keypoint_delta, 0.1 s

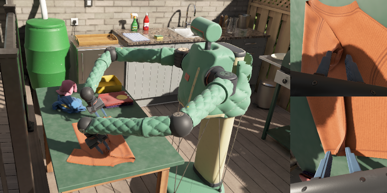R -220 1018 1758, 45 87 20, -79 49 -36, 32. L -160 1019 1385, 45 87 21, -79 50 -36, 32. Base. Camera 1856, 3 44 90, 100 -7 0

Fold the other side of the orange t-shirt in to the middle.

R477476489488511495485505494 L474475491486505492489511494 B500500500
